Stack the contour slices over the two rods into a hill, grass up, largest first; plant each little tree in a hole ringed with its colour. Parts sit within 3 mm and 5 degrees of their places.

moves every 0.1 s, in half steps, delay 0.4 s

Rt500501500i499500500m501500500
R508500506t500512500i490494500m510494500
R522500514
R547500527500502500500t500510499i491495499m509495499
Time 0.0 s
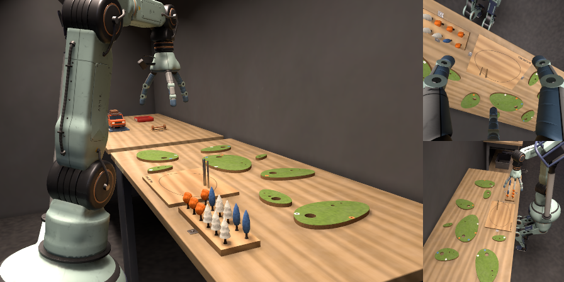C510 R460519551500600500467500594142t500418647i571541647m429541647e433466469

R571500541t500507499i491495499m509495499
R587502550500502500500t500506500i490495500m510495500
R593504554t500505500i490494500m510494500
R597518556500504498500t500506500i489494500m511494500
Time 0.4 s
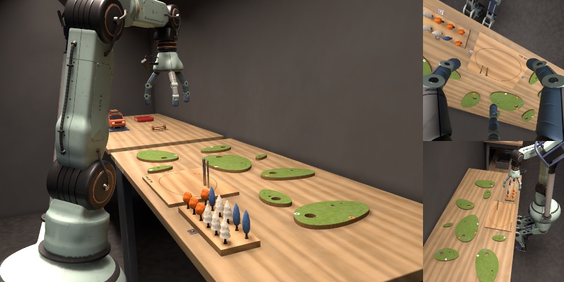C510 R464519553500600500467499594126t500429647i561535647m439535647e434467471

R597538558t500507500i490494500m510494500
R599560558500502498500t500508500i490494500m510494500
R599576558500502500500t500508500i490494500m510494500
R599584558502504498500t500509500i496497500m504497500
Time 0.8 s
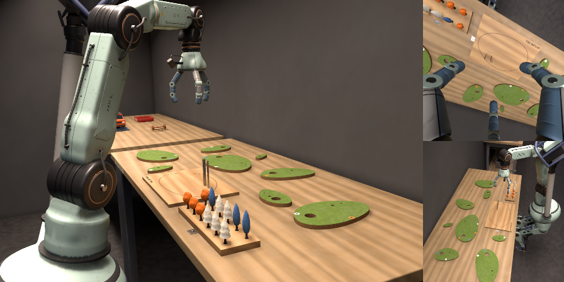C510 R483520564499600500468500595104t500437647i550529647m450529647e441470487

R597584556502504498500t500509500i496497500m504497500
R591586554t500511500i497498500m503498500
R585588550500502498500t500502500i494497499m506497499
R567582541t500510499i483491496m517491496
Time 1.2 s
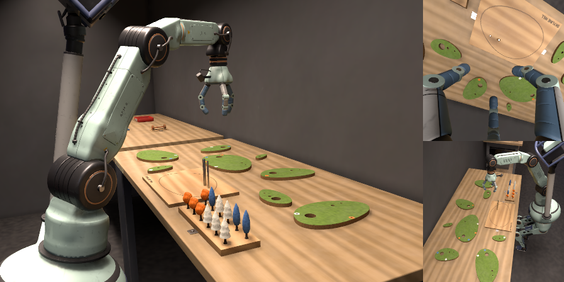C510 R504533577498600500471500596079t500446646i538522647m462522647e454480505

R545574527t500504499i496498499m504498499
R522556514t500513497i490494497m510494497
R508538506t500499501i509505502m491505502
R502522502
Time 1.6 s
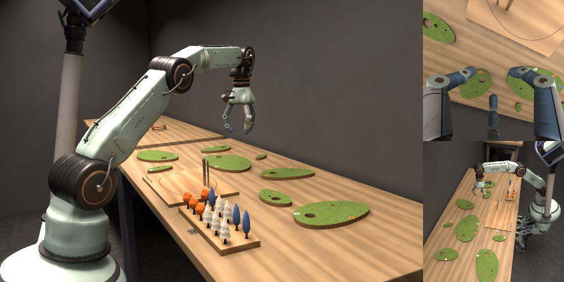C510 R523552588499600499473500596065t500455647i534519646m466519646e468500521

Ri509505502m491505502
hold
hold
hold
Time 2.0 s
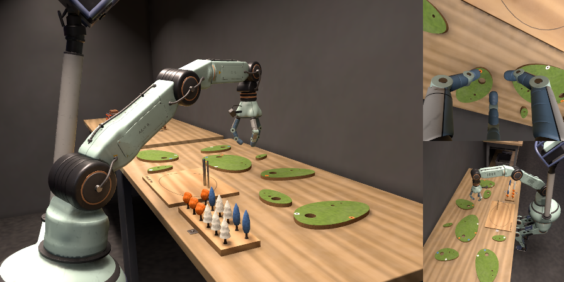C510 R528563591499600500473500596053t500463646i529517645m471517645e473508525

B500501500
B501504500
B501507501
B501511502
B502515502
B503519502
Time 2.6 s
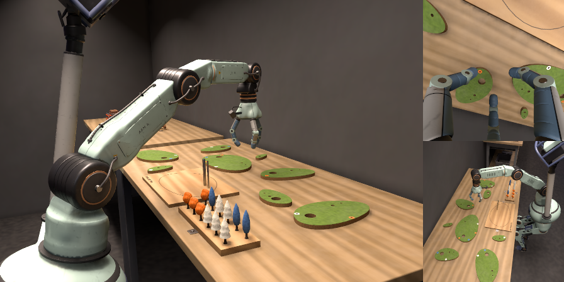C510 R528563591500600500473500596064t500460647i535520646m465520646e473508525

B503522502
B503525503
B504527503
B504529504
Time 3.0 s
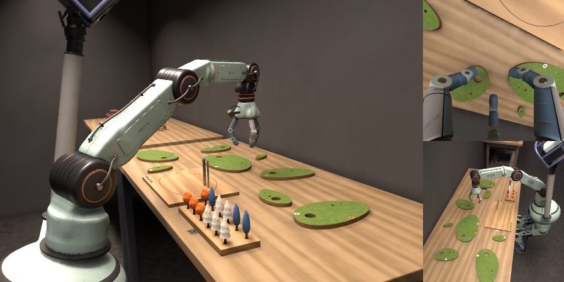C510 R526563596500600500472500596064t500460647i535520646m465520646e472508530

B504532504
B504534504
B505536504
B505536504
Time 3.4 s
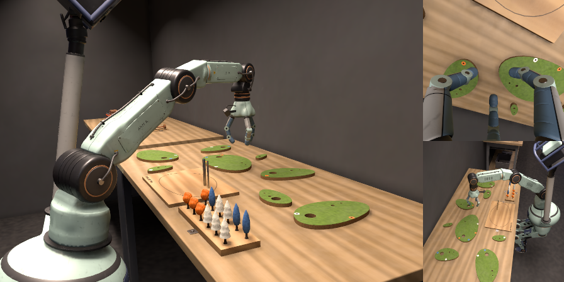C510 R523563608500600500471500596064t500460647i535520646m465520646e469508541

B505537504
B505538505
B505538505
B505538504
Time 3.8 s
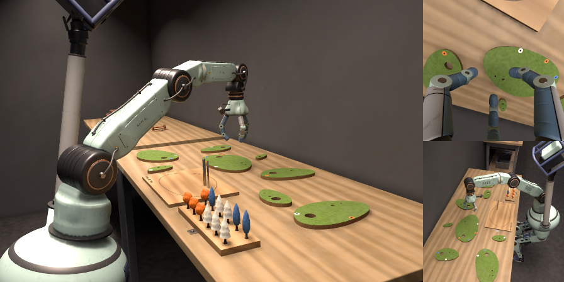C510 R518563624500600500470500595064t500460647i535520646m465520646e465508556

B505537504
B505536504
B505535504
B505533504
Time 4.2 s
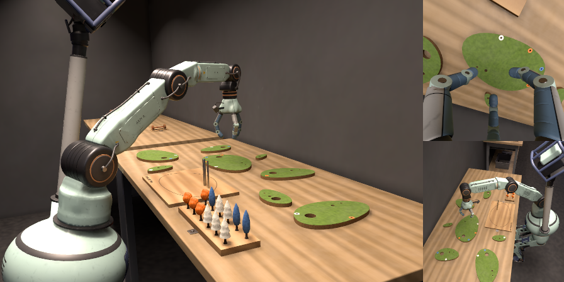C510 R513563641500600500469500595064t500460647i535520646m465520646e460508573

B504531504
B504529504
B503526503
B503523503
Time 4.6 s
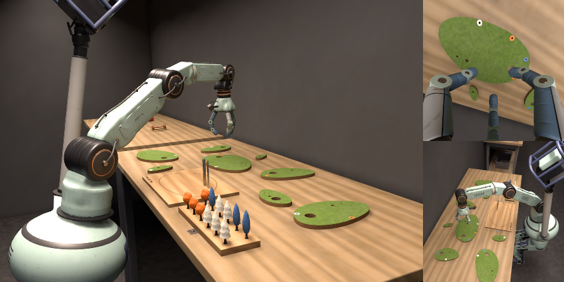C510 R507563658500600500468500595064t500460647i535520646m465520646e456508589

B503519502
B502516502
B502513501
B501509501
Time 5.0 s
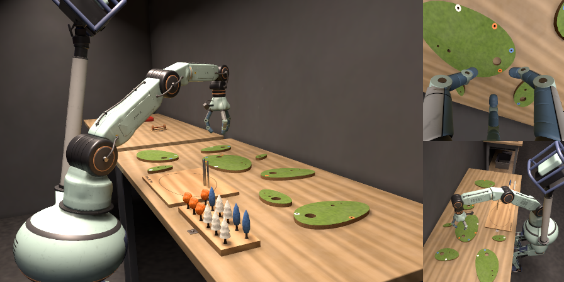C510 R503563672500600500467500594064t500460647i535520646m465520646e452508602

B501506501
hold
hold
hold
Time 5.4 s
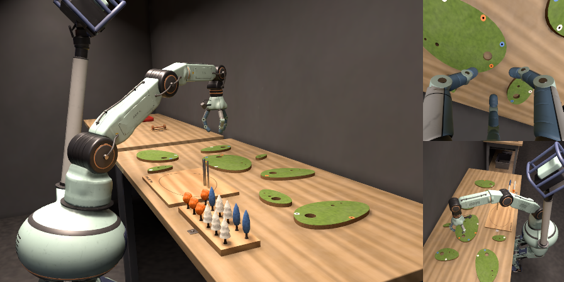C510 R500563680500600500466500594064t500460647i535520646m465520646e450508610

hold
hold
R494516500
R488534498
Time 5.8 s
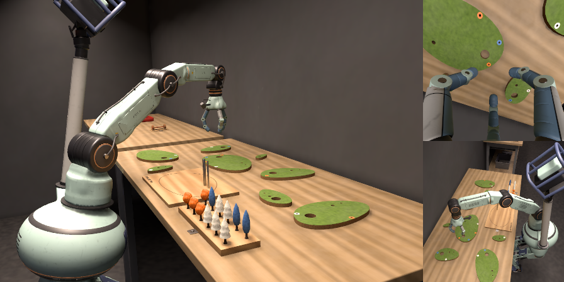C510 R499563681500600500466500594064t500460647i535520646m465520646e449508611

R490552498
R496568498
R500574500
R500574500
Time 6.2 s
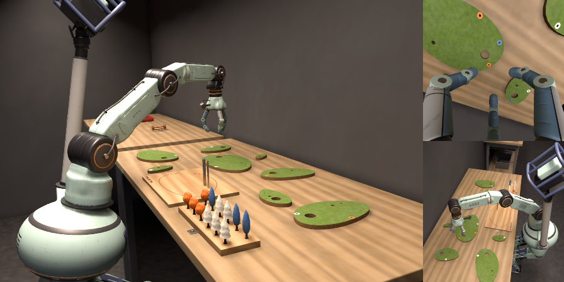C510 R499565681499600500466500594064t500460647i535520646m465520646e449507611

R500572500
R500566500t500506500i495497500m505497500
R500548500t500513500i490494500m510494500
R500530500i490494500m510494500
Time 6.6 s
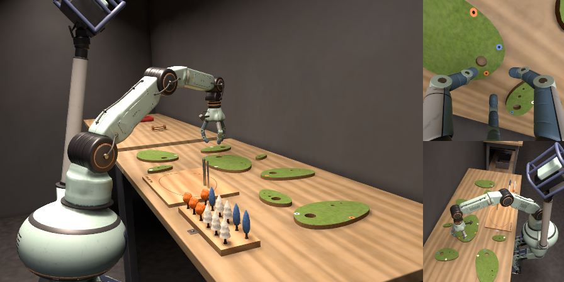C510 R498578681499600500466500594064t500460647i535520646m465520646e449507610

R500516498t500513499i490494500m510494500
Rt500502500i503501500m510494500
Rt500504499i497496499m502499499
Rt500509496i489491495m507496496
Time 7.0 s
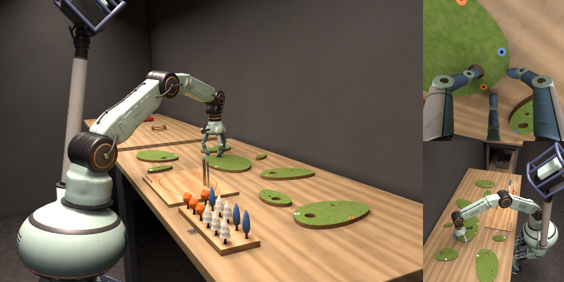C510 R498592681499600500466500594054t500465647i531518646m469518646e450510612

R500500502t500515494i480486491m512493492
R500490502498502498500t500516493i480485490m515492492
R500476502496506498500t500516493i483485491m512492494
R500460502492510498500t500517493i492486495m509492495
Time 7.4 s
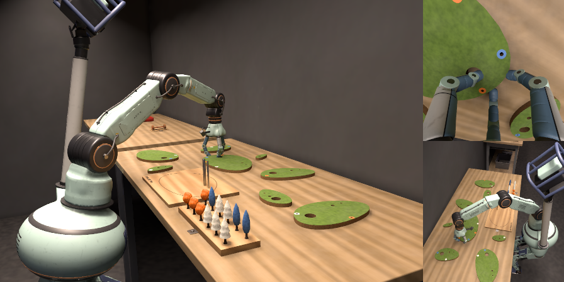C510 R498594681499600500466500594040t500472647i527518647m480512646e450510612

R500450502490512496500t500517493i496487497m506491496
R500456500490512496500t500515495i500489499m502492498
R500466500492510498500t500513495i502490499m498492499
R500482500t500516494i499489498m499491499
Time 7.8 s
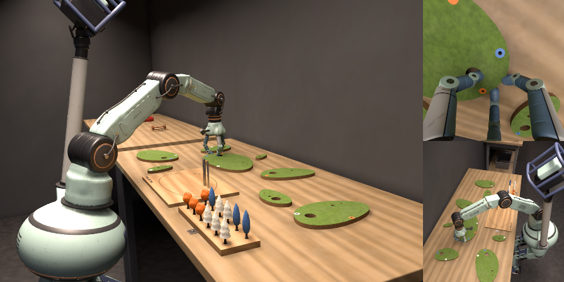C510 R498592681500600498468502595030t500472646i516515643m485511643e450510612

R500494500t500519492i497488497m501489498
R500498500498500500500t500520491m502489497
Rt500519492i497487497m501488497
hold
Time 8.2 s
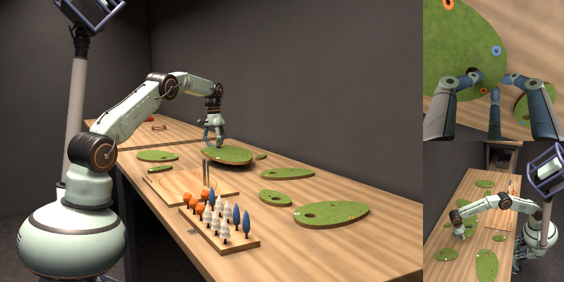C510 R498582681502600492477508597030t500471647i517514644m487511643e449512614

R498498498
R496484494i499487497m500488497
R490464482498500498500
R475438456
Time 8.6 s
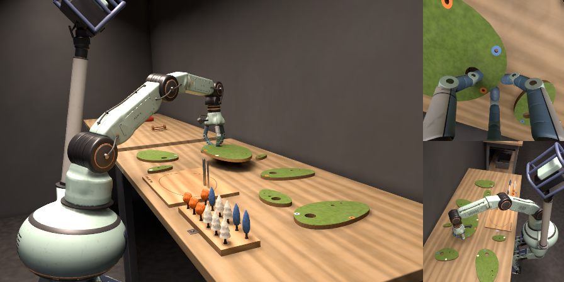C510 R498582681501600491477509597029t500471647i517513644m487511643e449512615

R463420429i500487498m499488498
R452422407
R444436395496502500500
R440460389i501487498m498488498
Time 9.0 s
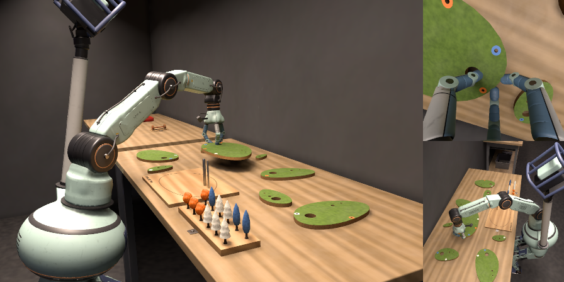C510 R497578679502600491477509597029t500470647i517513644m486510643e448509613

R442484389
R442496389
R442498389496500500500
R442498389
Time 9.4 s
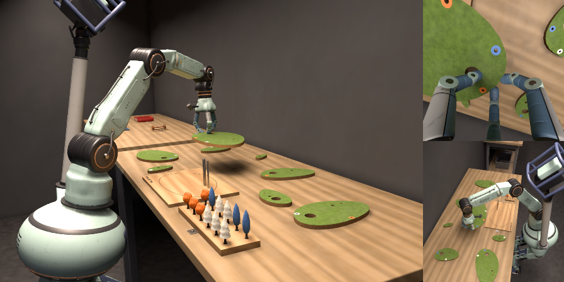C510 R487562660503600490478510597029t500470647i517513644m486510643e438486595

R442500391496502500500
R446502397t500521491i502487498
R454504411
R467510435
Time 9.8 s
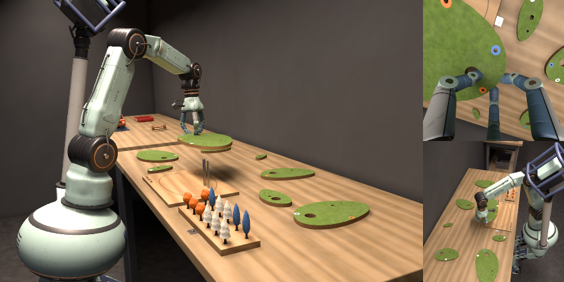C510 R475561636503599490478510597030t500470647i517512644m486510643e426472574

R479516460
R492512482
R498504496498500498500
hold
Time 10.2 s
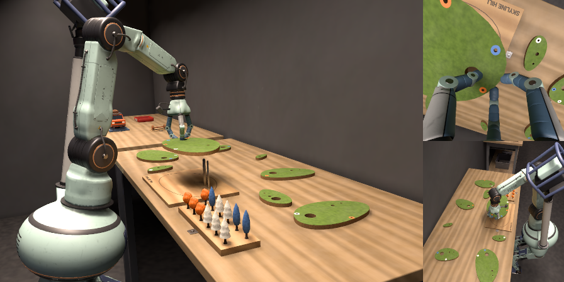C510 R463561613503599489479511597030t500470647i517512644m486509643e413466555

R500498500498500500500
hold
hold
R500504500
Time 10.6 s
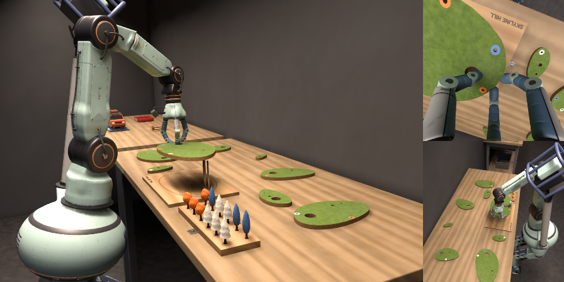C510 R460564608504599489479512597030t500470647i517512644m486509643e410466552

R498510498
R498516498
R500520498
R500522500
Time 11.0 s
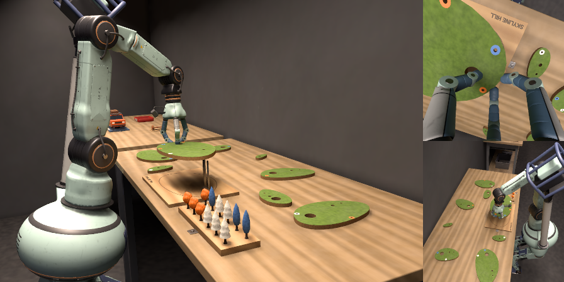C510 R460564608504599489479512597030t500470647i517512644m486509643e410466552

R500520500
R500516500
R500512500
hold
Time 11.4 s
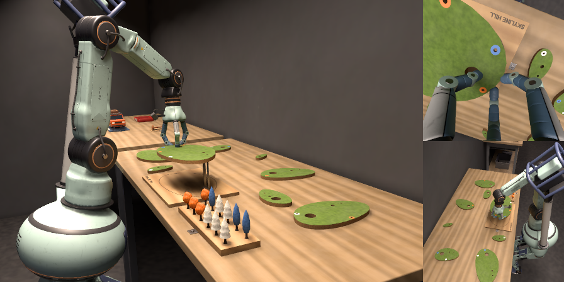C510 R460567607504599489479512597030t500470647i517512644m486509643e411466553

hold
hold
R502508500502500500500
R504520500506502502500
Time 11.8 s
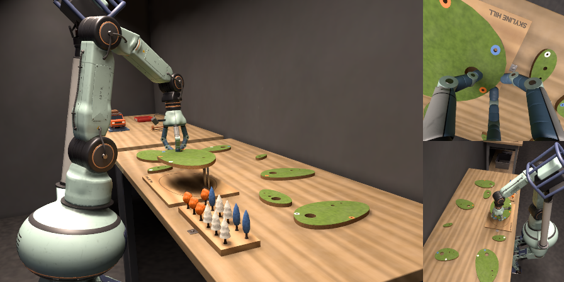C510 R460571607504599488479512597030t500470647i517512644m486509643e412466554

R504534500510502502500
R504544500510500502500
R502548498510500504500
R500548498508500504500
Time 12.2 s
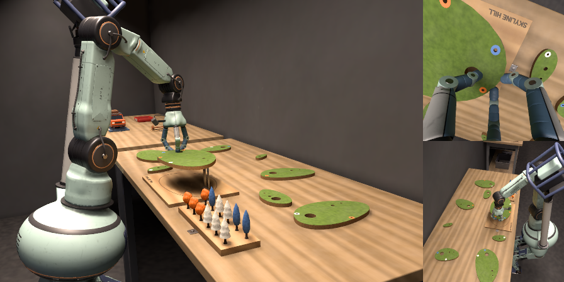C510 R460572607503599489479511597030t500470647i517512644m486509643e412466555

R500546498504500502500
R500542500502500500500
R500530500
R500518500t500516494i498495498m502495498
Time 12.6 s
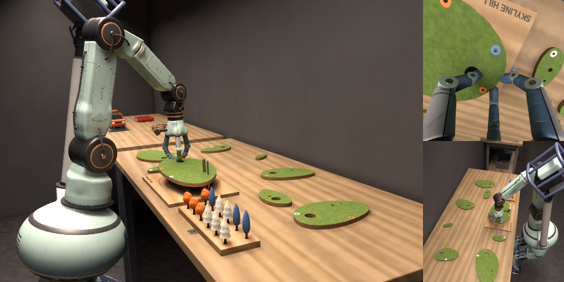C510 R461581608501600497480503598030t500470647i517512644m486509643e414467557

R500510500t500505498i500497499m500497499
Rt500498500i501500500m499500500
Rt500496500i503500500m497500500
Rt500495500i505501500m495501500
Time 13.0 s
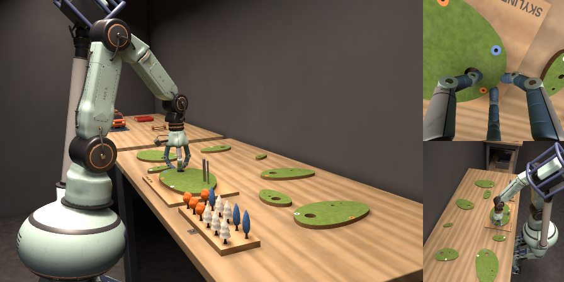C510 R461590608500600500480500598030t500471647i518512645m485510644e419468561

Rt500490500i514506501m483508502
Rt500493500m485508502
Rt500497500i509504501m488506502
Rt500501500
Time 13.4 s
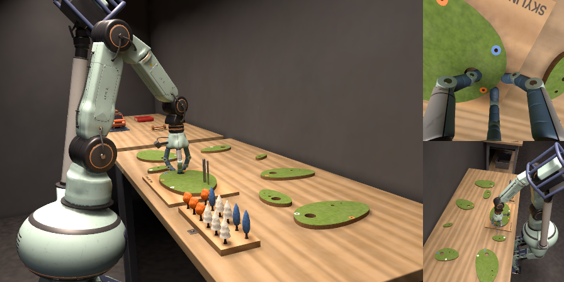C510 R461591608500600500480500598034t500468647i519514645m484511644e419468562

Ri502500501
hold
hold
R500496500
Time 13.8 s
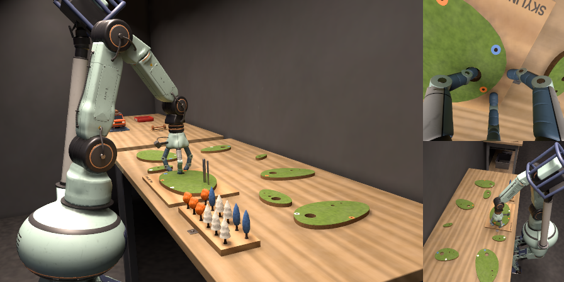C510 R461591608500600500480500598059t500460647i531519646m470518646e419468562

R500486500e498488498
R500474500e498474500
R500462500e498464500
R502454500e494460496
R502454500e494460496
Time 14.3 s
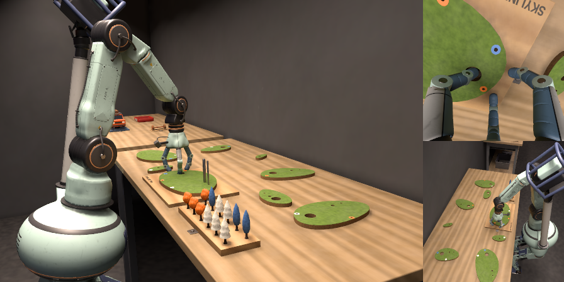C510 R461590608500600500480500598061t500461647i533519647m468519646e419468562

R500458500e498462498
R500460500e498460500
R500460502e500460500
R502460502502500500500e500460500
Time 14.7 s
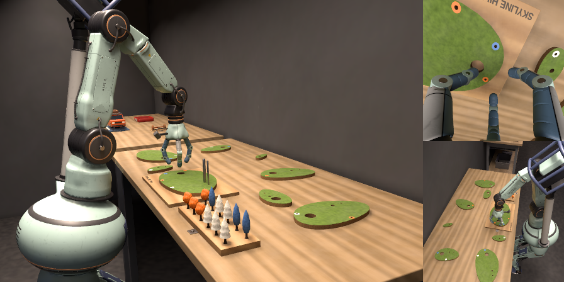C510 R461581608500600500480500598061t500461647i533519647m468519646e418461561

R502460500e500458500
R500460500e502458502
R500458500e502456504
R502460500e504454504
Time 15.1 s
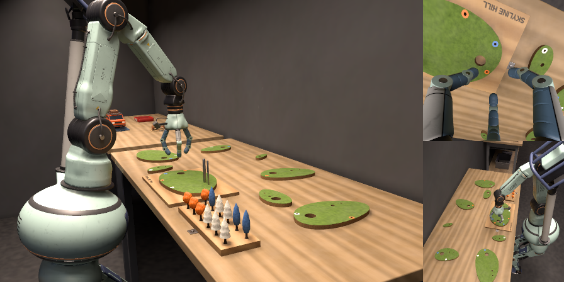C510 R461572608500600500480500598061t500461647i533519647m468519646e417452561

R502460500e504454506
R500462500e504454506
R498470500e508454510
R496484500e512464514
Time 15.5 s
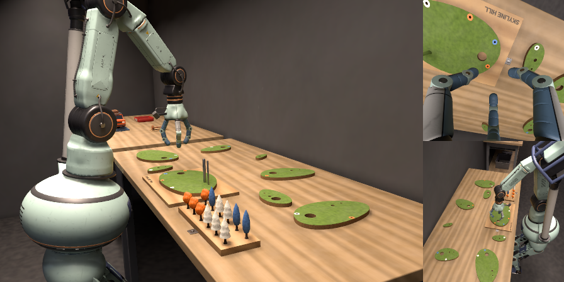C510 R462563608500600501480499598061t500461647i533519647m468519646e417443561

R496496498
hold
hold
R498496500500500500500
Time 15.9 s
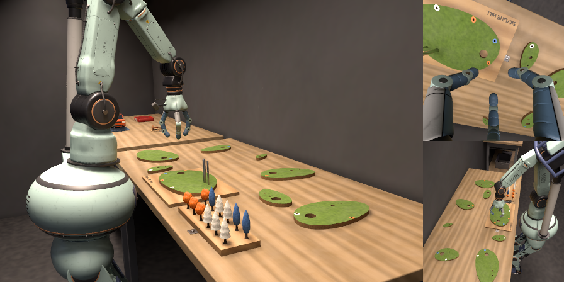C510 R461555608500600501480499598061t500461647i533519647m468519646e418433562

hold
R502498508500504500500t500499500i501501500m498501500
R494498522500514500500
R485498544500530500500
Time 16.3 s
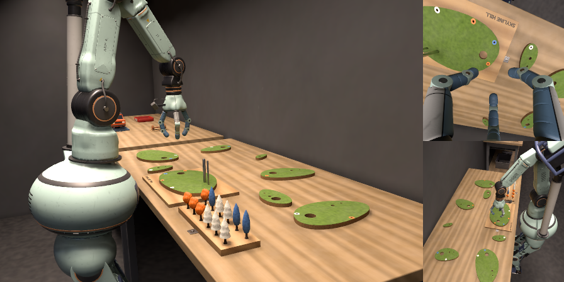C510 R461555607500600500480500598061t500461647i533519647m468519646e419431564

R475500574500550500500
R470500597500564500500
R466500609500572500500
R464500615500578500500
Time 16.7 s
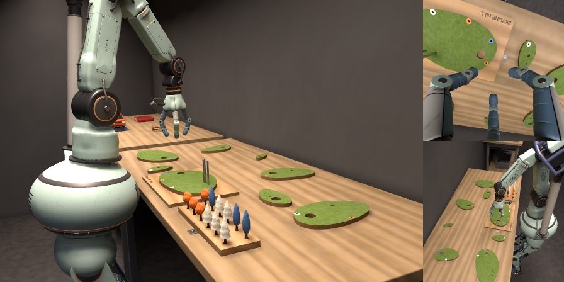C510 R460555611500600500487500599063t500460647i534520647m466519646e420431564

R462500615502578500500
R462500615502578500500
R462500617502578500500
R464500617502578500500
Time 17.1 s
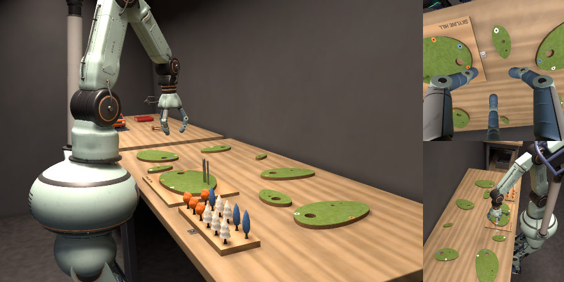C510 R453555632500600499536501593063t500460647i534520647m466520646e423433574

R464500615502578500500
R464502615502578500500
R464502615502578500500
R464500615502578500500
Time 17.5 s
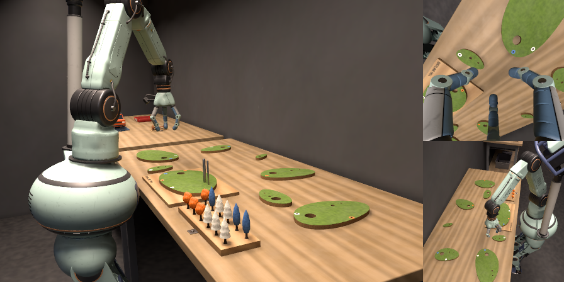C510 R444555657500600499582501557063t500460647i534520647m466520646e425439590

R464500615502578500500
R462500617502578500500
R462502617502578500500
R466508611502576498500
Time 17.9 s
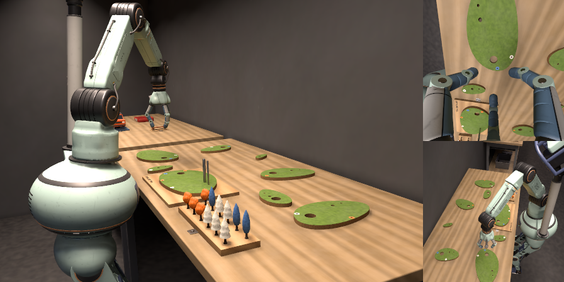C510 R435556682500600499600500501063t500460647i534520647m466520646e423448607

R470524599502568498500
R474538583502556500500
R483538554502536500500
R493526528502518500500
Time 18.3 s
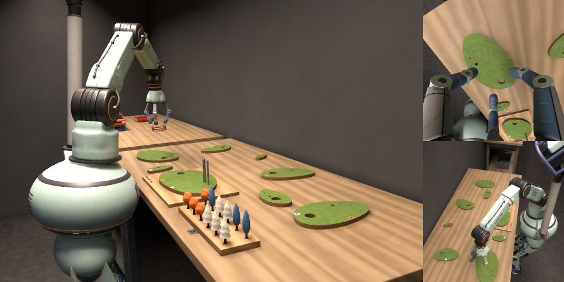C510 R427556707499600499583500445063t500460647i534520647m466520646e420463624

R498512510502508500500
hold
hold
hold
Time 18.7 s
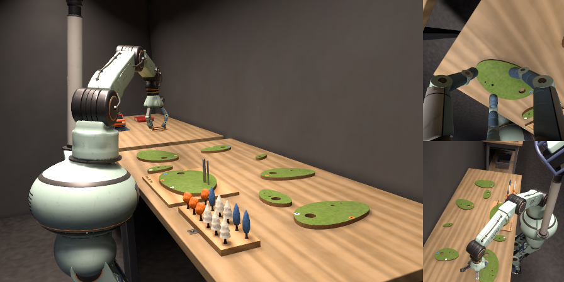C510 R422563723500600499559499419063t500460647i534520647m466520646e416483637

B500498500
B500494500
B500489500
B500485500
